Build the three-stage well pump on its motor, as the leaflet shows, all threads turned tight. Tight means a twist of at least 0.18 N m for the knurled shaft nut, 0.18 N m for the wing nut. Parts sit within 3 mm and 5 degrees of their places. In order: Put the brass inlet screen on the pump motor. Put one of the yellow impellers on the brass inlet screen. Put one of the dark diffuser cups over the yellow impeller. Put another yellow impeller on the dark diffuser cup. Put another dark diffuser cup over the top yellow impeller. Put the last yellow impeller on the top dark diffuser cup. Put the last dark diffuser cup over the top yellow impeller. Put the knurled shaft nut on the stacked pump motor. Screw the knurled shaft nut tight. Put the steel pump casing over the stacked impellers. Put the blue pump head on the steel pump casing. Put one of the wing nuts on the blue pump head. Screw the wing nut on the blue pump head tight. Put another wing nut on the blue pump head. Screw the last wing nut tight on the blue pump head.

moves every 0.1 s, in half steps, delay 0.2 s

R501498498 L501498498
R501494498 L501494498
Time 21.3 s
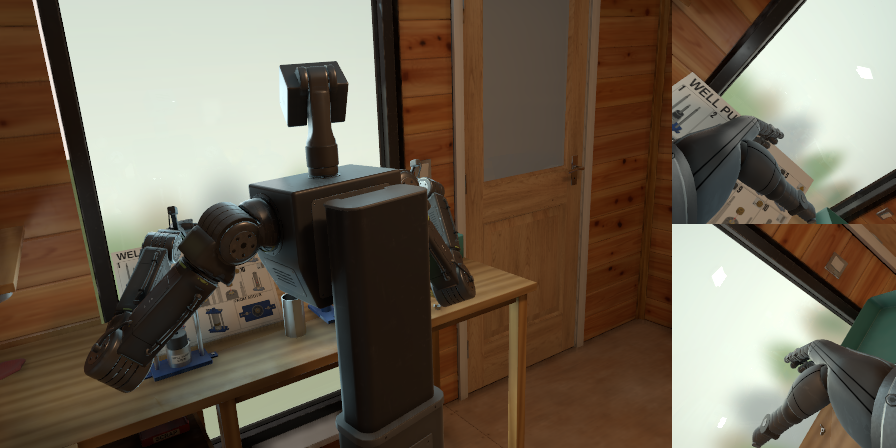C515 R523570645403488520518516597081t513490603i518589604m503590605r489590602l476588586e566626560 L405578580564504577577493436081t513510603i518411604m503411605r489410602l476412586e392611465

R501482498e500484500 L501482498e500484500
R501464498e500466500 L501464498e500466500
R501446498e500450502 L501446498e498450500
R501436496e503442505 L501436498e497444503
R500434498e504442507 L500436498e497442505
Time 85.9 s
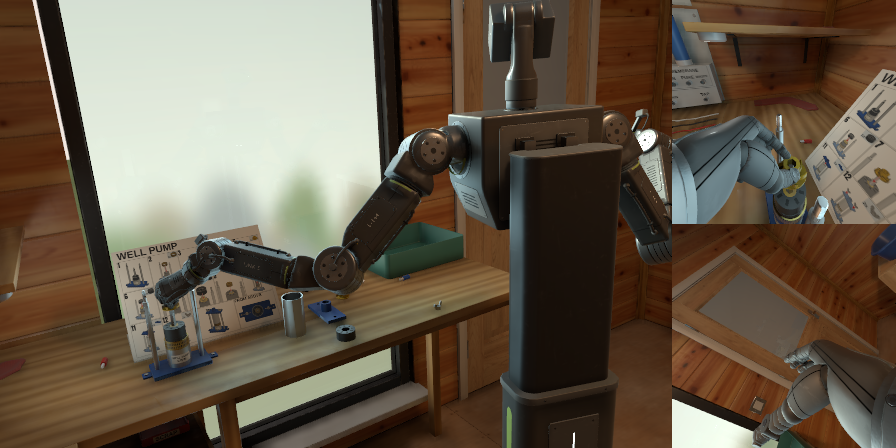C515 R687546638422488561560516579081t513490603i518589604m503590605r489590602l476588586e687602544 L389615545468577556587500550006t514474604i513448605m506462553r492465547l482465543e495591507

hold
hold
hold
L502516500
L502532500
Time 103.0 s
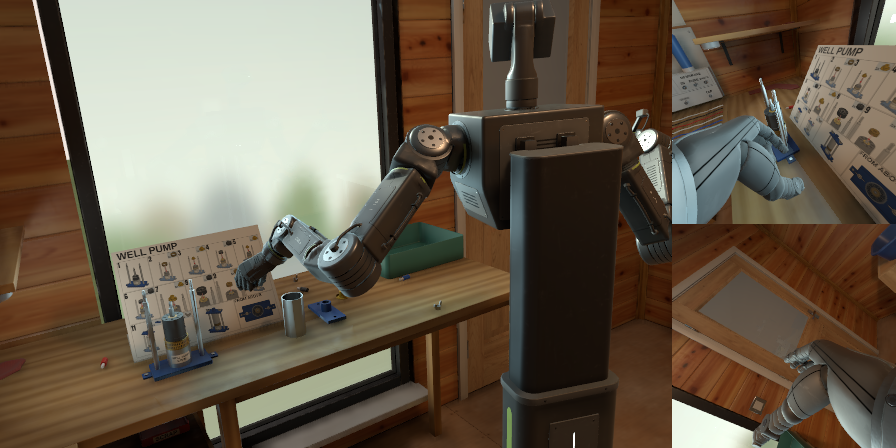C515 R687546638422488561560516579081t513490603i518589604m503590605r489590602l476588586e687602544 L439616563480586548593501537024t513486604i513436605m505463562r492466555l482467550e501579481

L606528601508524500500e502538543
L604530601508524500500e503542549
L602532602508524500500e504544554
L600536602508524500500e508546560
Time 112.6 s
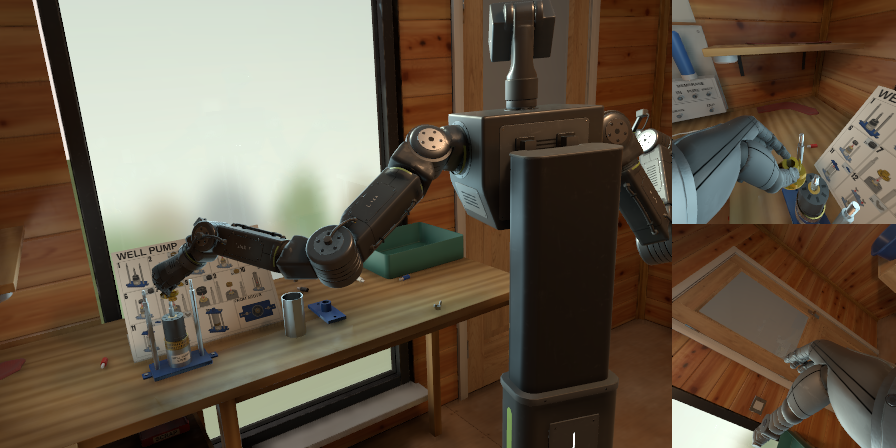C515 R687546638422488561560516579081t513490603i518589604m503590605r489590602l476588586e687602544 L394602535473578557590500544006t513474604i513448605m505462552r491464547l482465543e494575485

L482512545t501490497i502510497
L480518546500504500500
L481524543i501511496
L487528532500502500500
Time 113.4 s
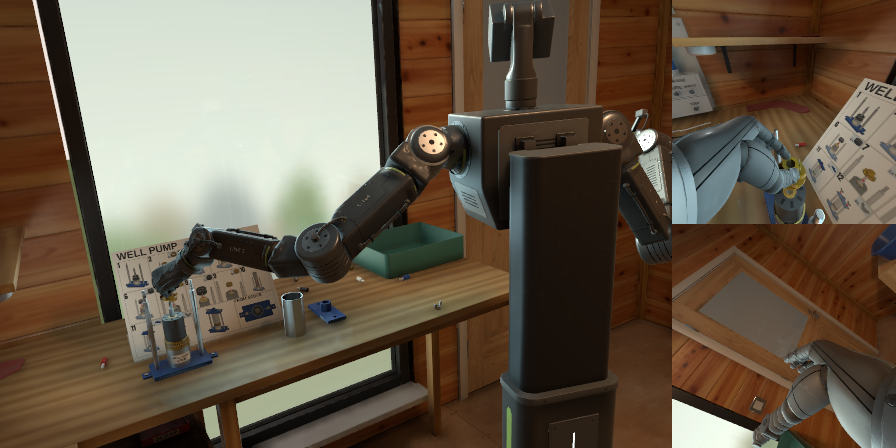C515 R687546638422488561560516579081t513490603i518589604m503590605r489590602l476588586e687602544 L389609545474578557591500542006t513474604i513448605m505462552r491464547l482465543e489576493

L501528498
L502524500
L502522500
L502518500
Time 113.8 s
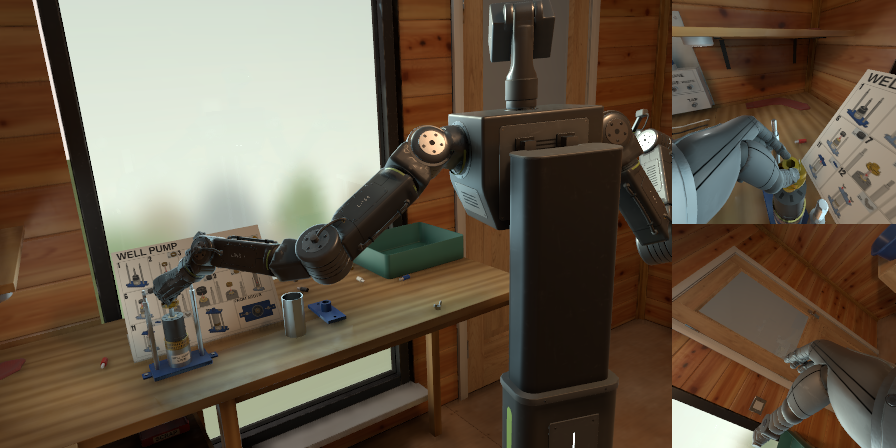C515 R687546638422488561560516579081t513490603i518589604m503590605r489590602l476588586e687602544 L389614546474578557591500542006t513474604i513448605m505462552r491464547l482465543e489577495

hold
hold
hold
hold
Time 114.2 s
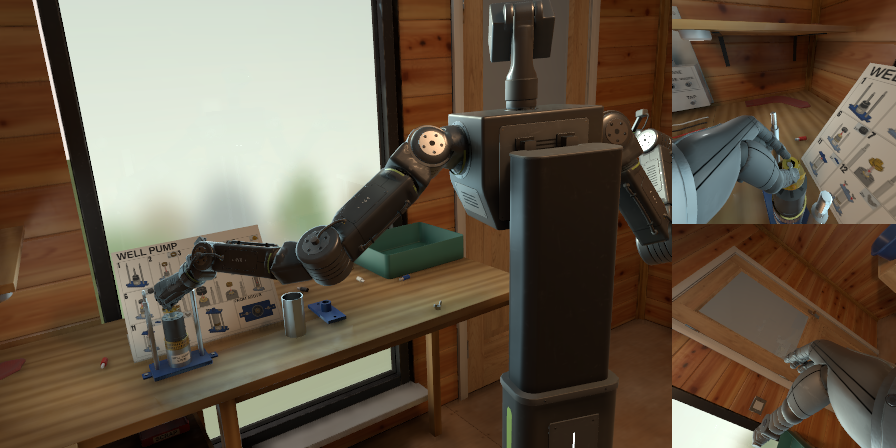C515 R687546638422488561560516579081t513490603i518589604m503590605r489590602l476588586e687602544 L389617546474578557591500542006t513474604i513448605m505462552r491464547l482465543e489578495

hold
hold
L502498501t500490497
hold
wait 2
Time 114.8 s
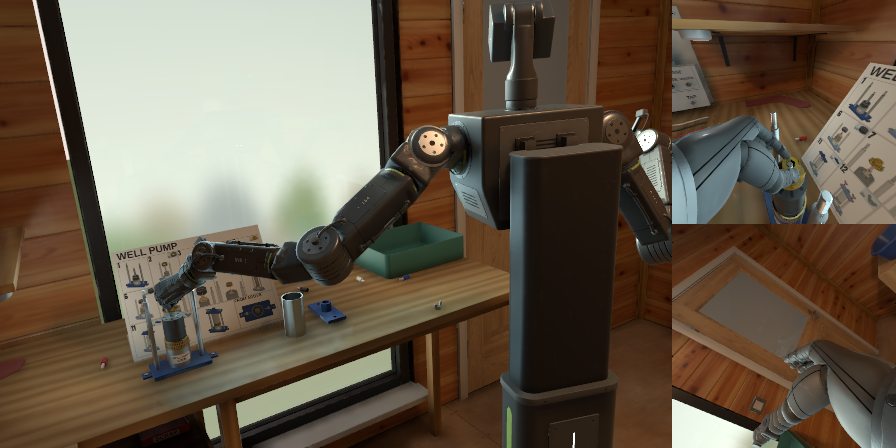C515 R687546638422488561560516579081t513490603i518589604m503590605r489590602l476588586e687602544 L389617546474578557591500542006t513474604i513448605m505462552r491464547l482465543e489578495

L502508501
L502516501
L502522500
L502522500
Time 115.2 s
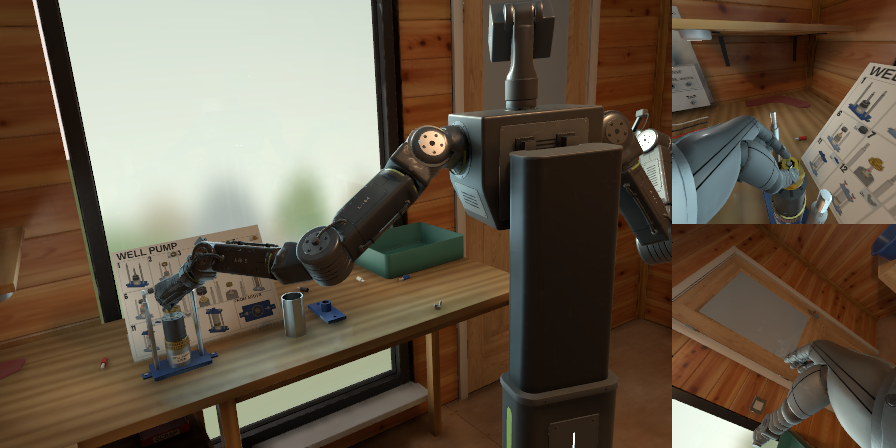C515 R687546638422488561560516579081t513490603i518589604m503590605r489590602l476588586e687602544 L389617546473578557591500542006t513474604i513448605m505462552r491464547l482465543e489578496

L500516502
L500508502
hold
hold
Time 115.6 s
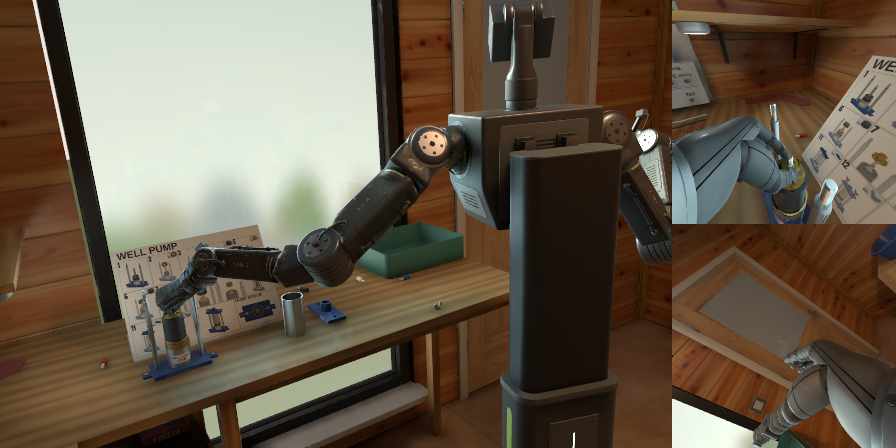C515 R687546638422488561560516579081t513490603i518589604m503590605r489590602l476588586e687602544 L389620545474578557591500542006t512474604i513448605m505462552r491464547l482465543e489579496

hold
Lt500493498i501508498
Lt500498499i500503499
Lt500501500i500499500
Lt500501500i500499500
Lt500502500i500498500
Lt500503500i500498500
Lt500506500i500494500m500500501r500501501l500500501
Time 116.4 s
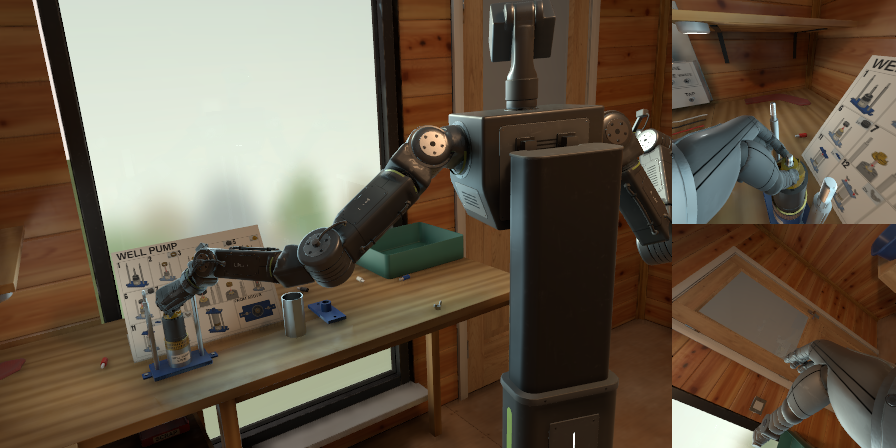C515 R687546638422488561560516579081t513490603i518589604m503590605r489590602l476588586e687602544 L389621546474578557591500542009t512475604i513446605m505462552r491464547l482465543e489579497

Lt500506500i500494500m500501505r500502503
Lr500501505l500502504
Lm500500505r500501504l500501503
L503496497t501502500i500499500m500500505l501502505
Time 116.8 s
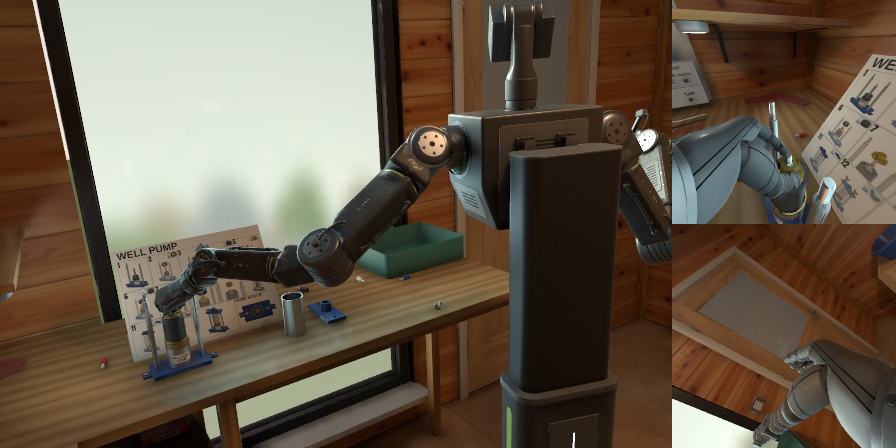C515 R687546638422488561560516579081t513490603i518589604m503590605r489590602l476588586e687602544 L389621546474578557591500542016t512480604i513441605m505462553r492465548l482465543e489579497

L509488486m500500505r500500502
L516476470t500501501l501501503
L522464454r500500502
L525454441502502500500m500500501r500500502l500500501
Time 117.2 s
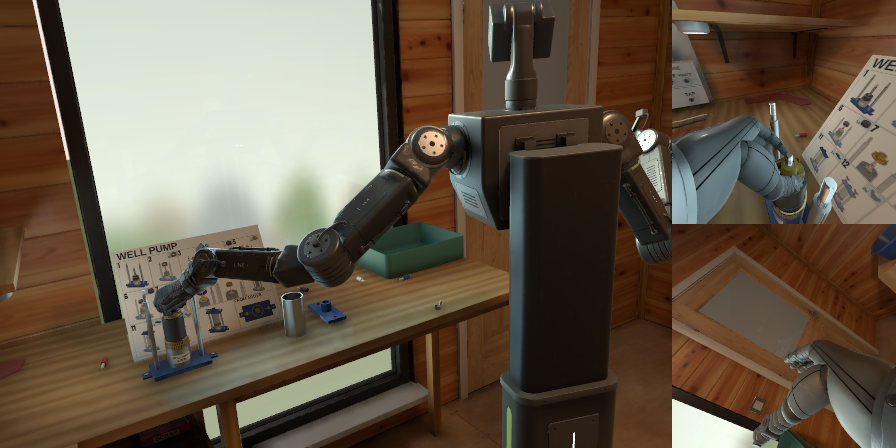C515 R687546638422488561560516579081t513490603i518589604m503590605r489590602l476588586e687602544 L390620545474578557591500542019t513483604i513439605m505463561r492466552l482467548e490579494

L510442436506510501500
L489428437511518502500t500503500i500497500r500500502
L471412439513528503500t500508500i500492500r500500501
L466398442514534507500t500513500i500487500
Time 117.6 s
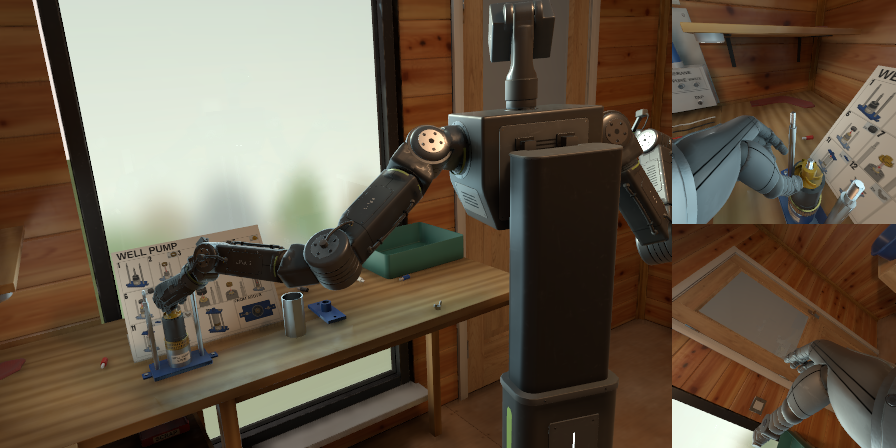C515 R687546638422488561560516579081t513490603i518589604m503590605r489590602l476588586e687602544 L393612536475577559592499539020t512483605i513438605m505463562r492466555l482467550e493575486

L469386446513538511500t500514500i500486500
L474380451512540518500
L481376453511540522500
L484378457512538526500
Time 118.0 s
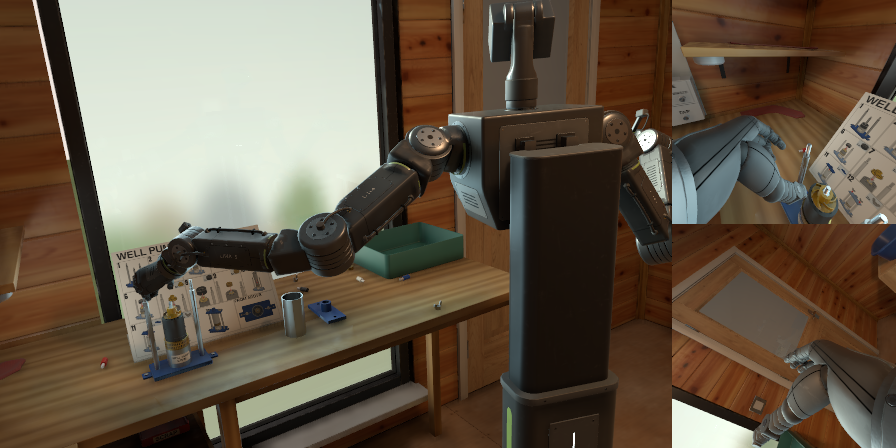C515 R687546638422488561560515579081t513490603i518589604m503590605r489590602l476588586e687602544 L388599527484572567597499524037t512494605i513426605m505463562r492466555l482467550e490568483

L486384458512534526500
L487396462512530526500
L489416472509524522500
L491438479508516519500
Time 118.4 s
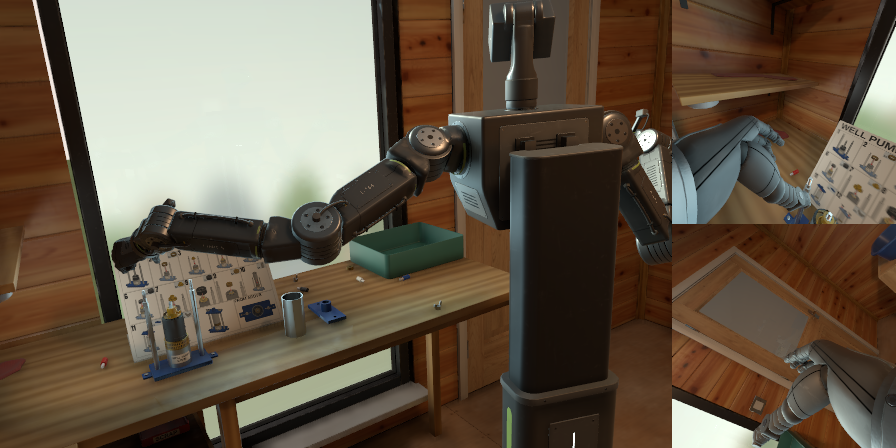C515 R687546638422488561560515579081t513490603i518589604m503590605r489590602l476588586e687602544 L385579520491566574599510503044t512500605i513422605m505463562r492466555l482467550e486563486

L496464491507510511500
L499482496503504505500
hold
hold
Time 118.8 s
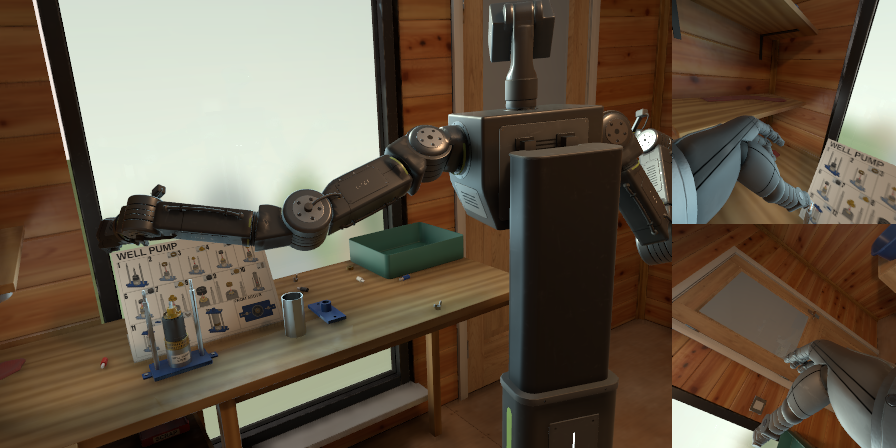C515 R687546638422488561560515579081t513490603i518589604m503590605r489590602l476588586e687602544 L383567516492561579598521493045t512500605i513422605m505463562r492466555l482467550e481557489

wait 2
R502502500 L502500500
R502508500e500508500 L502506500e501504498
R502518500e500516500 L502516500e501514496
R502528501e500528500 L502526501e501526498
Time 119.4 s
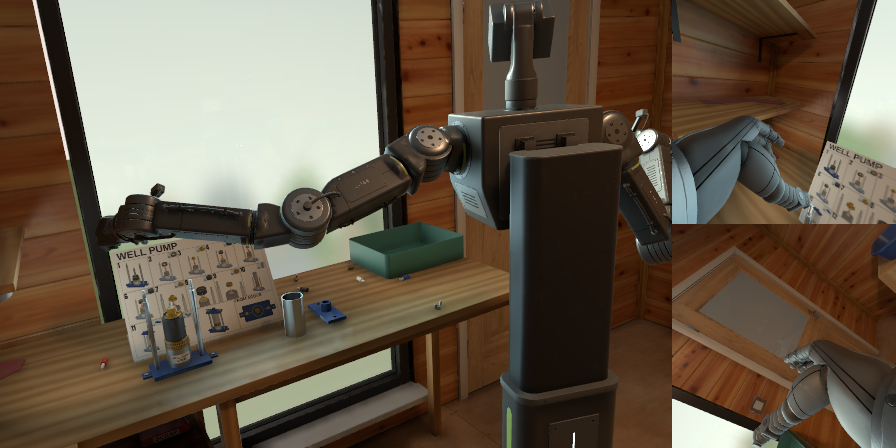C515 R687546638422488561560515579081t513490603i518589604m503590605r489590602l476588586e687603544 L383567516492561579597522493045t512500605i513422605m505463562r492466555l482467550e481557490

R502538501e500538500 L504536501e500538498
R502550501e498546499 L502546501e500548500
R502560501e495554497 L502556500e500554502
R504566499e493558496 L502564500e500558502
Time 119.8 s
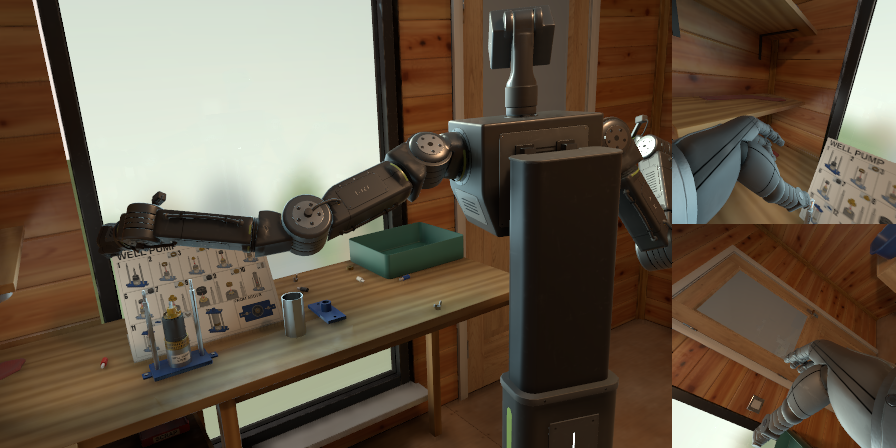C515 R687552638422488561560515579081t513490603i518589604m503590605r489590602l476588586e687608544 L383572516492561579597522493045t512500605i513422605m505463562r492466555l482467550e481562489

R504562499e495558497 L502560500e500558500
R502560500e498556499 L502558500e500558500
R502558501e500556500 L502554500e500556500
R502558501e500556500 L502554500e500556500
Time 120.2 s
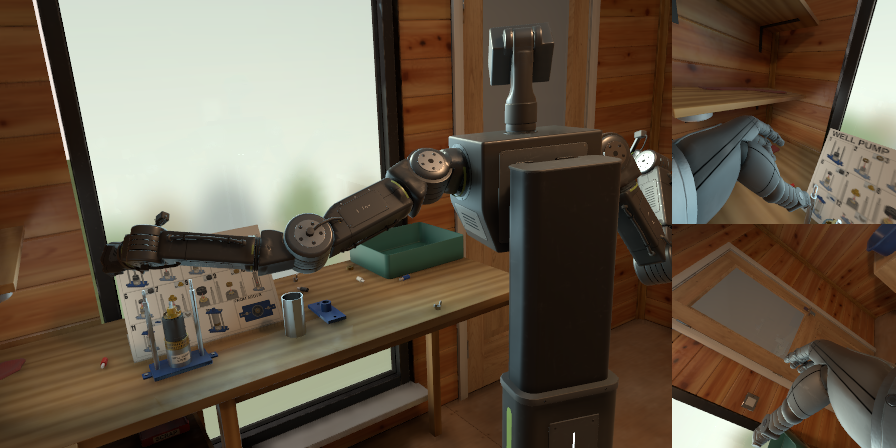C515 R687562638422488561560515579081t513490603i518589604m503590605r489590602l476588586e686617543 L383583516492561579597522493045t512500605i513422605m505463562r492466555l482467550e481572489

R502558501e500556500 L502554501e500556500
R502554500e502554500 L502552501e500554500
R502556500e500554500 L502554501e500556500
R502554500e500554500 L502552500e500554500
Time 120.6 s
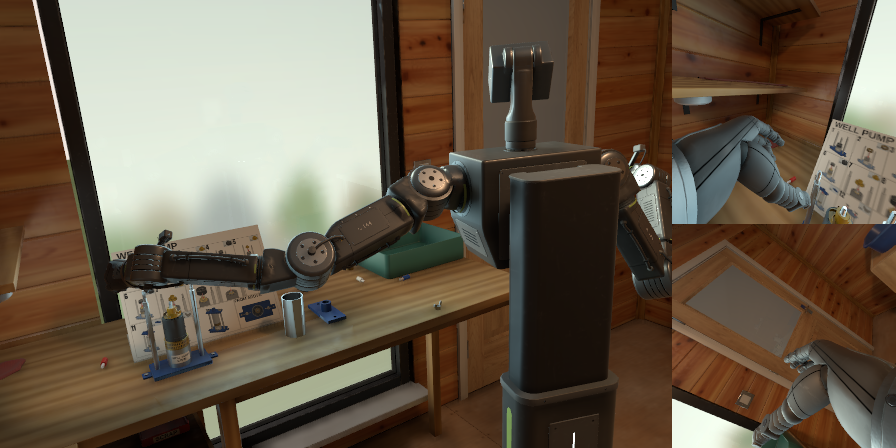C515 R687572638422488561560515579081t513490603i518589604m503590605r489590602l476588586e686626543 L383592516492561579597522493045t512500605i513422605m505463562r492466555l482467550e481581489

R502554500e500554502 L502552500e500554500
R502554501e500554500 L502552500e500554500
R502554501e500554500 L502552500e500554500
R502554501e500554500 L502550500e500554500
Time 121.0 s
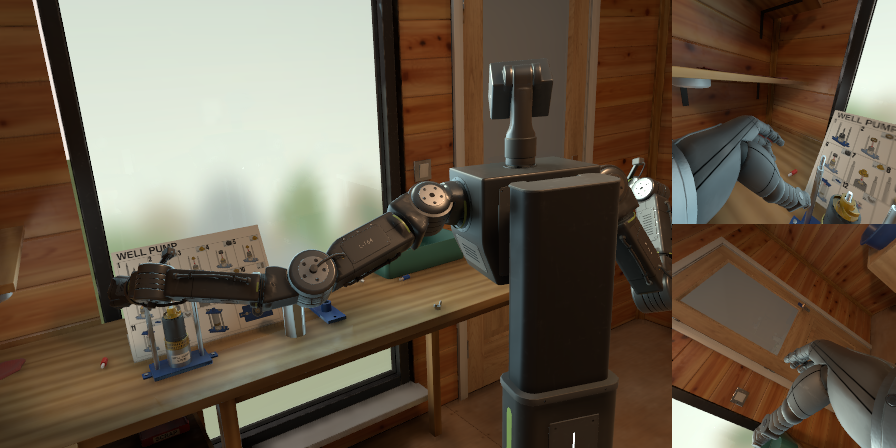C515 R687580638422488561560515579081t513490603i518589604m503590605r489590602l476588586e686635543 L383601516492561579597522493045t512500605i513422605m505463562r492466555l482467550e481590489

R502552500e502554501 L502550500e500554500
R502554500e502556500 L502552501e500556500
R504556499e500556500 L502554501e500556500
R504556499e500554500 L502552501e500554500
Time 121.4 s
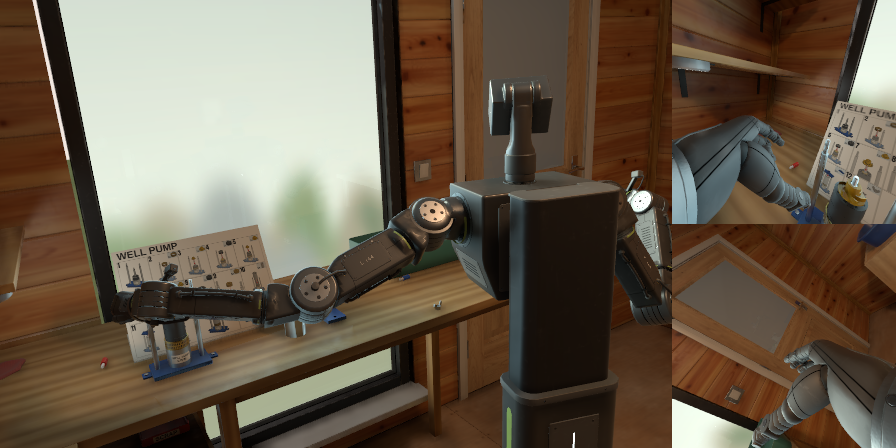C515 R687589638422488561560516579081t513490603i518589604m503590605r489590602l476588586e686644543 L383609516492561579597522493045t512500605i513422605m505463562r492466555l482467550e481598489

R502556501e500554500 L502552500e500554500
R502554501e500554500 L502552500e500554500
R502554501e500554500 L502552500e500554500
R502554500e500554500 L502552500e500554500
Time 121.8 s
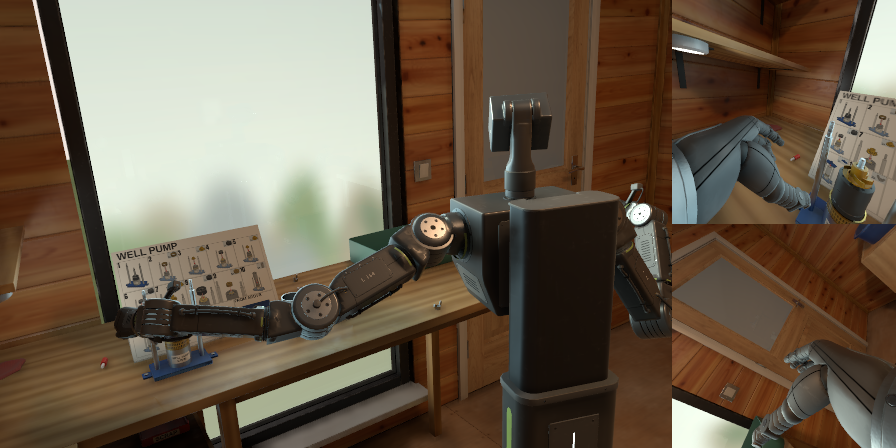C515 R687598638422488561560515579081t513490603i518589604m503590605r489590602l476588586e686653543 L383618516492561579597522493045t512500605i513422605m505463562r492466555l482467550e481607489

R502556500e500554500 L502552500e500554500
R502554500e500554500 L502552500e500554500
R502552500e500554502 L502550501e500554500
R502554500e500554500 L502552501e500554500
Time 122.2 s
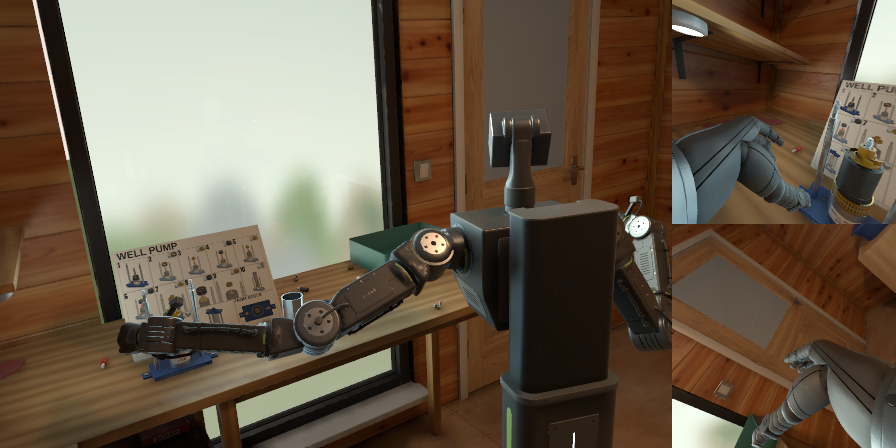C515 R687606638422488561560515579081t513490603i518589604m503590605r489590602l476588586e686660543 L383626516492561579597522493045t512500605i513422605m505463562r492466555l482467550e481614490

R502552501e502554501 L502550501e500552498
R502546501e507552504 L502544500e500550498
R502536501e510544506 L502534500e500542498
R502526500e507530504 L502522500e500530498
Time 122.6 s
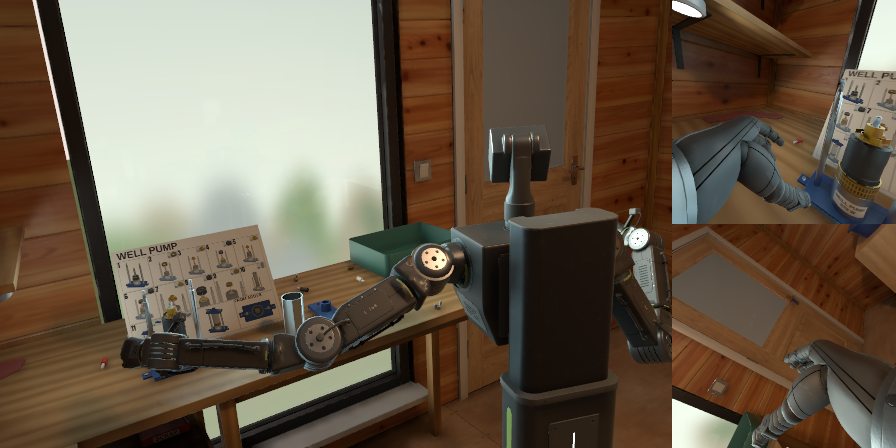C515 R687615638422488561560516579081t513490603i518589604m503590605r489590602l476588586e686671543 L383636516492561579597522493045t512500605i513422605m505463562r492466555l482467550e481625489

R502514500
hold
hold
hold
